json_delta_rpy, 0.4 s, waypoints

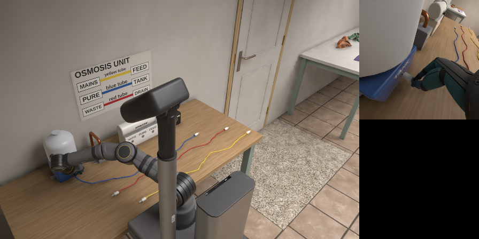R 595 226 48, 38 18 -91, 0 -98 -20, 0, tips 13 31 105, 14 44 106, 6 37 57. Base. Camera -490 507 1074, 61 -56 -56, -66 -75 2

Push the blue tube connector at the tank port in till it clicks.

{"arm": {"position": {"x": 11.5, "y": -0.5, "z": 0.4}, "rotation": {"roll": 0.0, "pitch": -0.2, "yaw": 0.0}, "thumb": {"thumb_x": 4.0, "thumb_y": 31.9, "thumb_z": -16.0}, "index": {"index_x": 7.0, "index_y": -31.0, "index_z": -18.0}, "middle": {"middle_x": 0.0, "middle_y": 1.0, "middle_z": -3.5}}, "base": {"forward": 0.1, "left": 0.1, "turn_left": 0.0}}
